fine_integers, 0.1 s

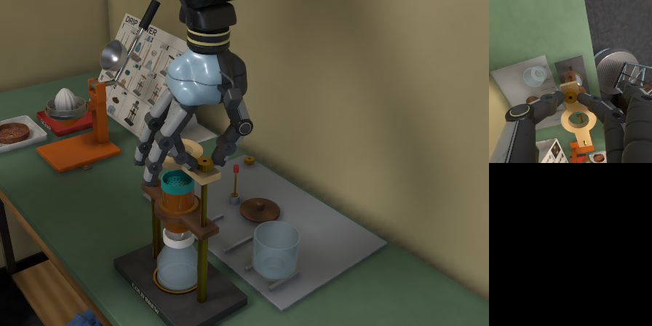R 587 -67 333, 0 1 -100, -99 -15 0, 22, tips 0 -24 175, 30 95 176, 0 22 179, -30 94 176. Base. Camera 448 -808 771, 23 83 -51, 97 -23 6
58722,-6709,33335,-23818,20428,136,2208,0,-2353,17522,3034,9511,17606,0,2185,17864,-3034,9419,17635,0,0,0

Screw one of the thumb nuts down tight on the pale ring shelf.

58732,-6690,33428,-23767,20492,147,2262,0,-2328,17487,3034,9478,17621,0,2226,17776,-3034,9408,17638,7,-1,-1
